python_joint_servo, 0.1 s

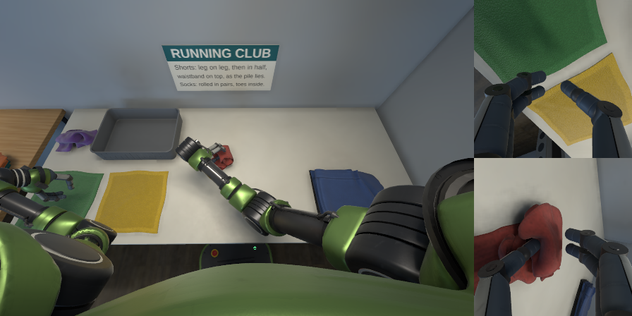R joints -42 22 74 -13 -97 91, 556 27 850, 51 -62 -60, 39 -46 80, 33, tips 0 -26 145, 12 25 147, -12 24 147. L joints 59 27 85 44 -115 95, 407 635 928, 0 0 -100, 72 -69 0, 20, tips 0 19 145, 12 -18 147, -12 -18 147. Torso joints 631. Base. Camera 99 -4 1619, 48 -6 -87, -11 -99 0
right.servo_j([-0.736, 0.392, 1.292, -0.227, -1.690, 1.588])
right.gripper.move(0.033)
right.move_thumb(0.000, -0.026, 0.145)
right.move_index(0.012, 0.025, 0.147)
right.move_middle(-0.012, 0.024, 0.147)
left.servo_j([1.036, 0.475, 1.490, 0.767, -2.011, 1.660])
left.gripper.move(0.020)
left.move_thumb(0.000, 0.019, 0.145)
left.move_index(0.012, -0.018, 0.147)
left.move_middle(-0.012, -0.018, 0.147)
torso.move(0.631)
base.move(0.000, 0.000, 0.000)

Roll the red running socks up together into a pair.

right.servo_j([-0.722, 0.389, 1.318, -0.195, -1.708, 1.575])
right.gripper.move(0.041)
right.move_thumb(0.000, -0.029, 0.145)
right.move_index(0.012, 0.029, 0.147)
right.move_middle(-0.012, 0.029, 0.147)
left.move_index(0.012, -0.017, 0.147)
